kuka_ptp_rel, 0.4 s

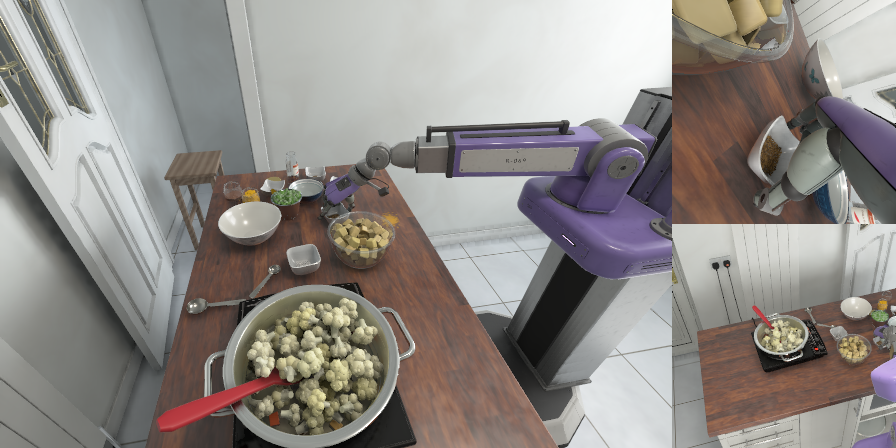R joints 20 84 57 11 -44 -48, 673 -209 940, 9 -33 -94, 96 27 0, 56, tips 15 -4 123, 16 99 120, 6 36 86, -9 31 77, -18 32 69. Torso joints 689. Camera 800 614 1522, -12 -79 -60, -99 16 -1

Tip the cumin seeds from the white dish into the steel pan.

PTP_REL {A1 -0.01, A2 -0.08, A3 0.1, A4 0.01, A5 0.08, A6 -0.01}
GRIP(51.1)
SET_thumb({thumb_x 0.0, thumb_y 3.8, thumb_z 0.0})
SET_index({index_x 0.0, index_y -7.6, index_z 1.5})
SET_middle({middle_x 0.7, middle_y -0.3, middle_z -0.2})
SET_ring({ring_x 0.1, ring_y -0.2, ring_z -0.1})
